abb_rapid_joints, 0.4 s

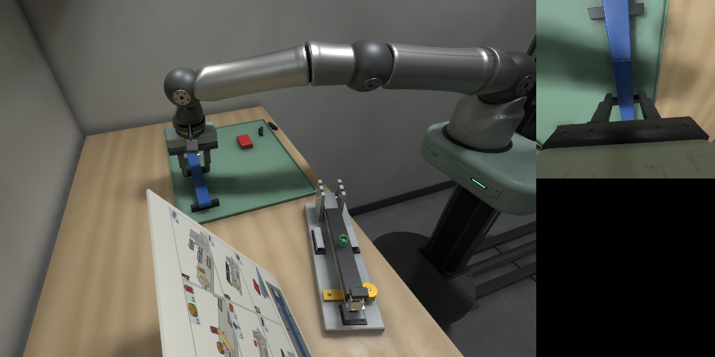R joints 3 75 -35 28 26 76 74, 773 -175 39, 5 -17 -98, 100 -2 5, 46. Torso joints 487. Camera 801 447 469, -26 -74 -62, -94 35 -2
MoveAbsJ [2.8,75.5,-35.5,28.2,25.9,75.6,74.0], vmax, fine, tool0;
g_MoveTo 46.3;
Set_torso [486.9];

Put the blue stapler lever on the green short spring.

MoveAbsJ [2.6,75.6,-35.4,28.8,25.9,74.9,74.0], vmax, fine, tool0;
